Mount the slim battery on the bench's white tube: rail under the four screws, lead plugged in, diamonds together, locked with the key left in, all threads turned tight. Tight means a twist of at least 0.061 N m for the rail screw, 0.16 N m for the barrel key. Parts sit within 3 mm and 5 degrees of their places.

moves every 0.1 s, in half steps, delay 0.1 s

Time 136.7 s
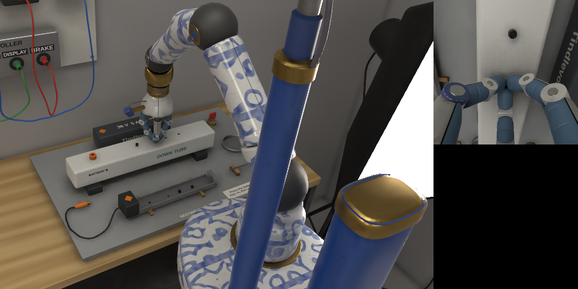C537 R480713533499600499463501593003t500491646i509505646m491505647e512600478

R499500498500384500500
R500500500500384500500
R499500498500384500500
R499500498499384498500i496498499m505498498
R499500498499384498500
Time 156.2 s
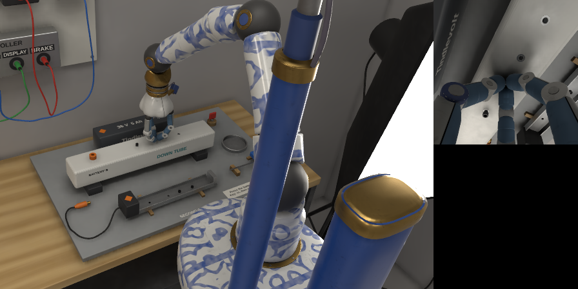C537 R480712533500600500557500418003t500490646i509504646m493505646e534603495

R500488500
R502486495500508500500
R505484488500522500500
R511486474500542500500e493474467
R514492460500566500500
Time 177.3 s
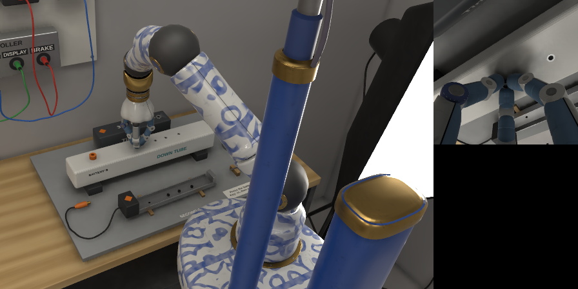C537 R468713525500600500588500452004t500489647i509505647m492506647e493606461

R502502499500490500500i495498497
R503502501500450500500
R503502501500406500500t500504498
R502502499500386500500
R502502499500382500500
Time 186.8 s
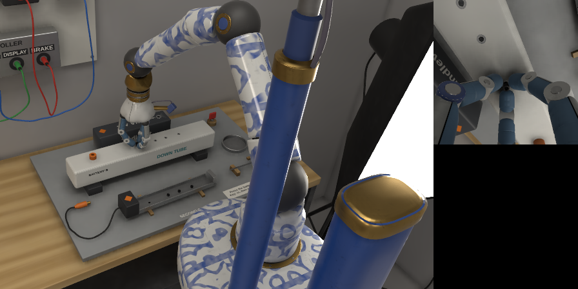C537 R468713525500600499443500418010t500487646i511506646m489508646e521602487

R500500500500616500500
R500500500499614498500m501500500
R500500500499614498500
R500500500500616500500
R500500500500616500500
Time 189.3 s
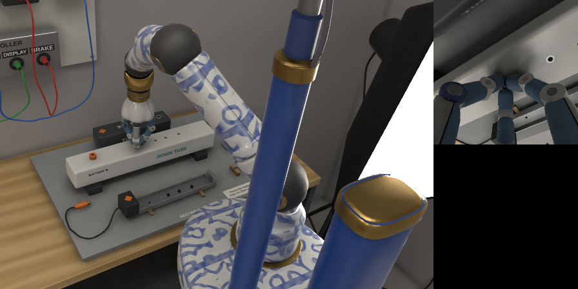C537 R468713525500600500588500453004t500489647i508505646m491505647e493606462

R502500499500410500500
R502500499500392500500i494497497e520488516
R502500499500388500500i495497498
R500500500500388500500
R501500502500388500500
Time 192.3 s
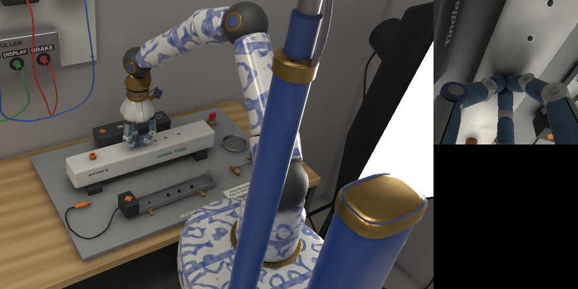C537 R468712525501600500551500414003t500491646i508504646m491505646e528604494

R502488499501500502500
R504486491500514500500
R506484483500530500500t500503499
R510488469500552500500
R516496455497572499500
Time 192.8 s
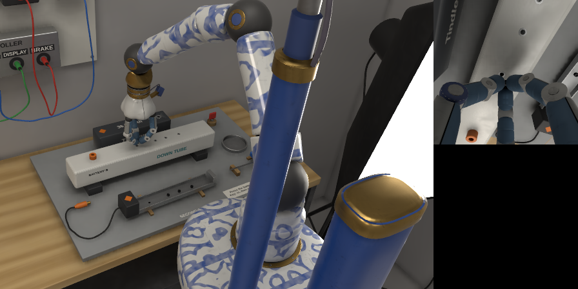C537 R469709523500600501543500410004t500490646i508505646m491505646e529601491

R518502446497584499500t500504498
R521504443500590500500i495497498m505497498
R520504441500592500500t500505498i494496497m506497497
R520504441500592500500
R522510444499586498500
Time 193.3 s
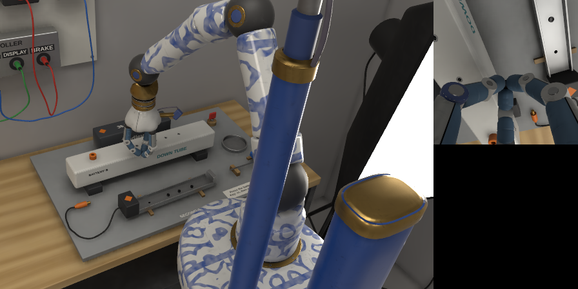C537 R474709508500600500466500406003t500490646i509504646m491505646e527593479

R520516445499576498500
R518528449499554498500
R516540455500532500500
R515550462498516501500
R513550465t500503499i496498498m504498498
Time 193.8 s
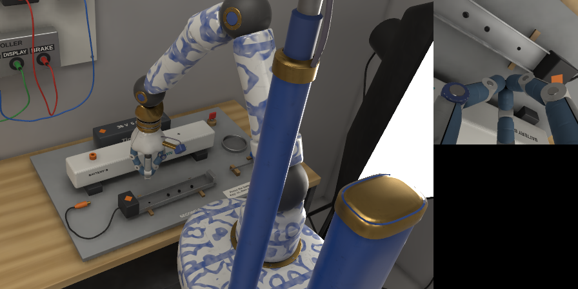C537 R479717493501600500418500443003t500491646i509504646m491505646e523590471

R510538476i495498498m504497498
R506522485t500503498i496499498
R502510492m504498498
hold
hold
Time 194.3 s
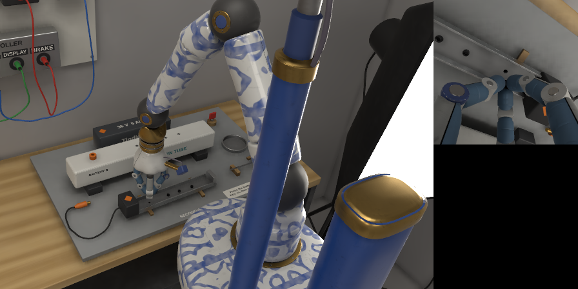C537 R481725488500600499417500444004t500490646i509505646m491505646e519592472

hold
R501506502
R501512502
R501518502
R500522500502498499500
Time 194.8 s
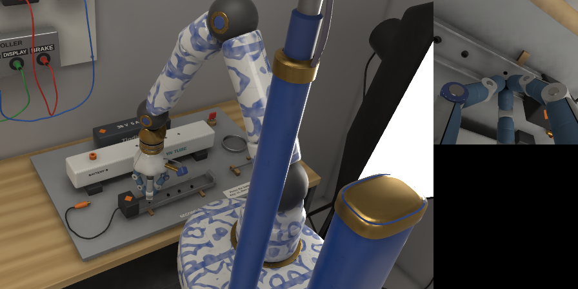C537 R481726488501600499417500444004t500491646i509505646m491505646e518593473

R500520500
R500514500
R502508499
R502504499
R500502500
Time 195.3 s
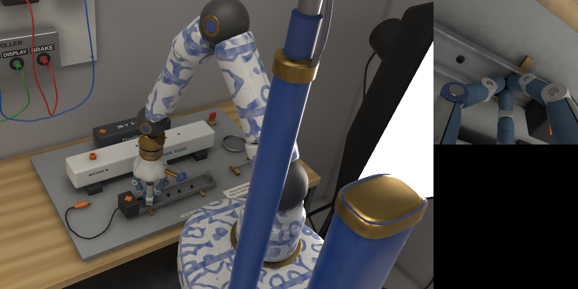C537 R481731488501600500418501443004t500491646i509505646m491505646e515595474

hold
hold
R500500500
Rt500502499i497498498m503498498
Rt500501500i499499500m501499500
Rt500499500i501500500m499500500
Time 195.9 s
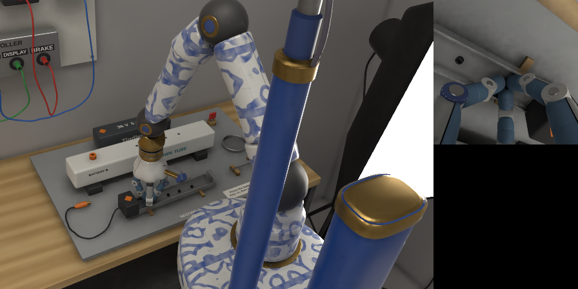C537 R481731488501600500418501443004t500490646i509505646m491505646e515596474

Rt500499500i501501500m499501500
Rt500498500i502501500m498501500
Ri502501500m498501500
Ri502501500
Ri503501500m497501500
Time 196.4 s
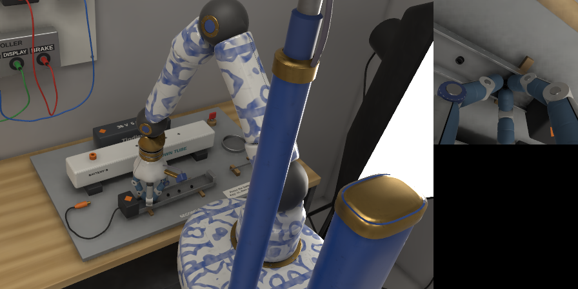C537 R481731488501600500418501443007t500488647i510506646m490506646e515596474

Ri503502501
R500488500m497502501
R500476500t500498499i505503501m495503501
R502478499t500491500i508504501m492505501
R501482502t500486500i511506500m489506500
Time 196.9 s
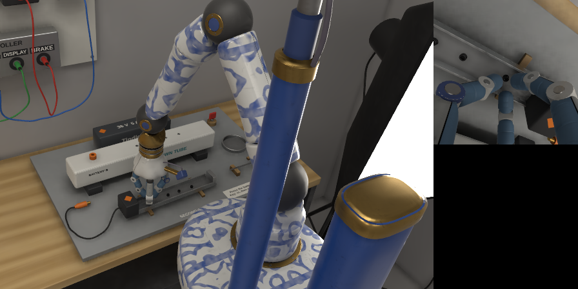C537 R481727488501600500418501443017t500485646i515509646m485509646e517594473

R501478502t500483500i514508500m486508500
R500470500500504500500t500482500i515509500m485509500
R500470500500516500500t500482500i516509500m484509500
R499476503500528500500t500485500i514508500m486508500
R497486504500540500500m491505500
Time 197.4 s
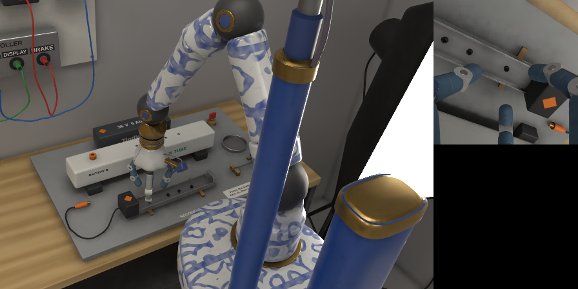C537 R482721489501600500412501453068t500457646i536521647m464521647e521590469

R497494504500552500500
R500500504500560500500
R500502504500562500500
R497502504500562500500
R497502504501560502500
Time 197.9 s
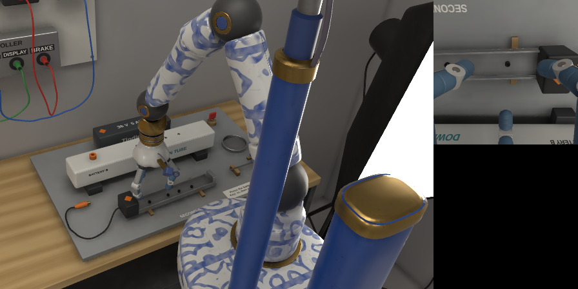C537 R481720490501600500400501501077t500453646i540524647m460523647e520590467

R500502504501560502500
R500500504500562500500
R500500504500562500500
R499502503500560500500
R499502503500556500500
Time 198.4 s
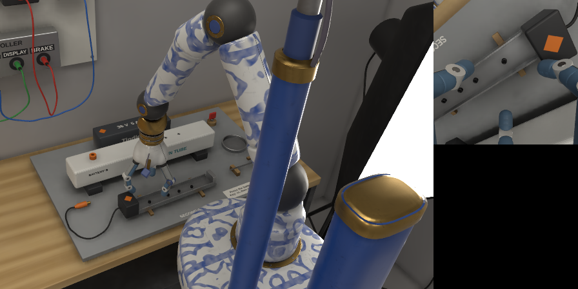C537 R481721491500600500418500557077t500453646i540524647m460523647e517590464

R498500505500550500500
R499500503500538500500
R501500502500524500500
R501500502500510500500
hold
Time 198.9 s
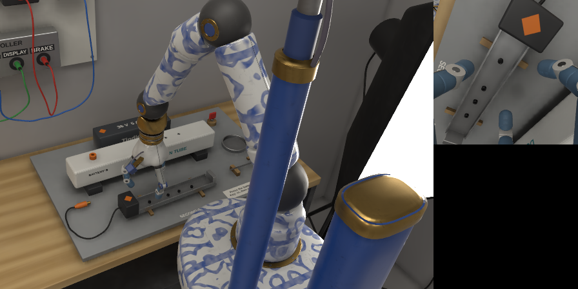C537 R481721492500600499444501583077t500453646i540524647m460523647e515590463

R500500500
hold
R500502500
R500508500
R499518498
R499528498
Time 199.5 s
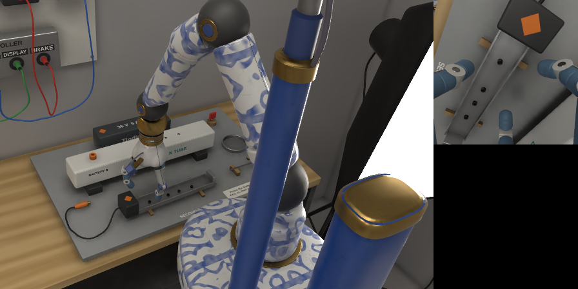C537 R481723491500600499443501582077t500453646i540524647m460523647e513592464

R499536498
R500536500
R500530500
R500522500501498502500
R502516499
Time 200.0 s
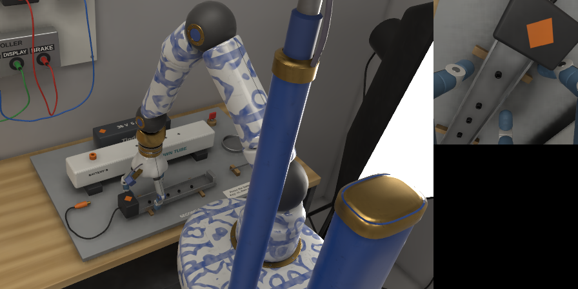C537 R480732491500600499443501582077t500453646i540524647m460523647e508596468

R502508499
R500502500
hold
Rt500506500i495497500m505497500
Rt500511500i490494500m510494500
Rt500511500i490494500m510494500
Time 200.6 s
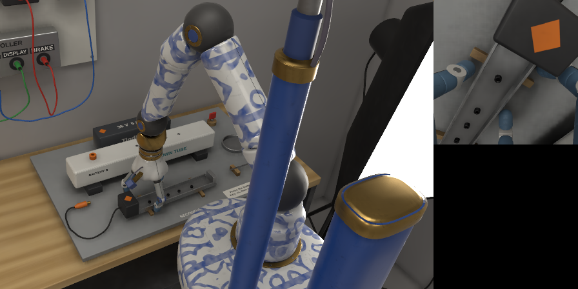C537 R480733491500600500443500582067t500459646i536521647m464521647e508597468

Rt500502499i496498499m504498499
R500500500t500505499i493496498m507496498
Rt500511497i488492496m512492496
R500498500t500512497i489491496
R500496500t500517496i489490496m511490496
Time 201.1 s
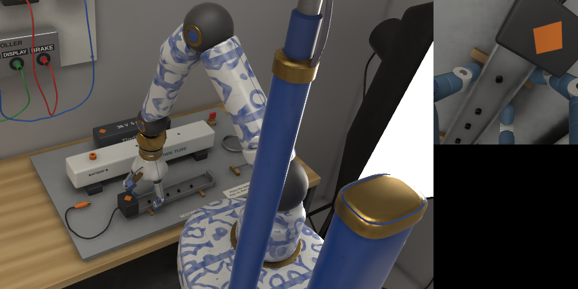C537 R480733491500600500443500582051t500462646i526518645m474518645e508597468

R500494500t500518496i492490497m508490497
R500490500i494490498m506489497
R500486500t500516496i495489498m505488497
R500484500
R500480500i496487497m504488497
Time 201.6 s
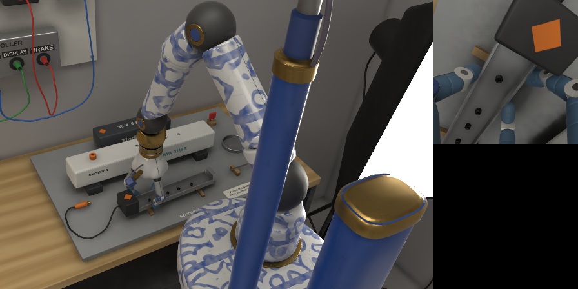C537 R480730491500600500443500582049t500462647i524518645m475517645e509595467

R502476499
R502480499
Ri497488497m503488497
hold
hold
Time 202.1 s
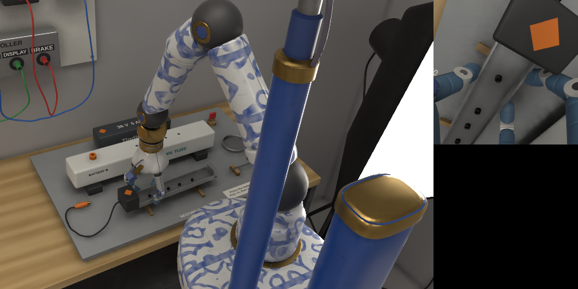C537 R480727491500600500443500582049t500461647i525517645m475516645e511593465

R499490503i498488498m502488498
R498480505
R498466508i499487498m501488498
R496452509
R495442512
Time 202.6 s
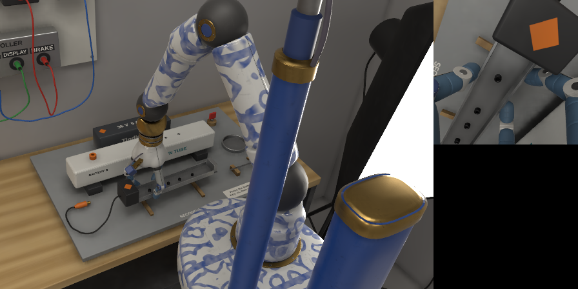C537 R480720493500600500443500582050t500460647i525516645m475516645e515590463

R495440516
R492448527
R488460536499502498500
R483476548500502500500
R481488556
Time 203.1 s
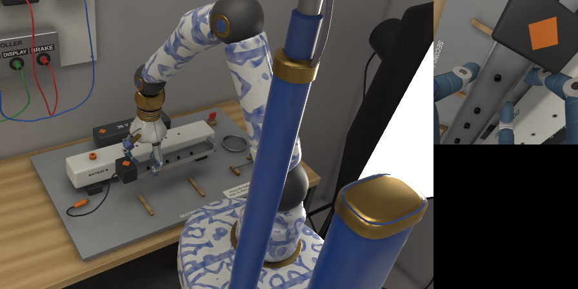C537 R477708500500600499443501582050t500460647i525516645m475516645e520587461

R479494562500502500500
R477496565
R477498565501502502500i490493495m511493495e476526527
R479498562
R481500552
